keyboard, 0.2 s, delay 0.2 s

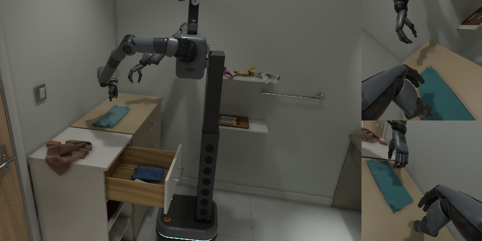R -325 574 2157, -1 100 0, -97 -1 -26, 33, tips 17 22 123, 26 72 125, 6 72 125, -15 72 121. L -444 630 1893, 0 100 0, -16 0 -99, 57, tips 17 -10 124, 27 -84 125, 6 -84 124, -16 -84 121. Base. Camera 1735, 2 38 92, 100 -5 0

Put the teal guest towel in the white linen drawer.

R> r1 x1 L> w2
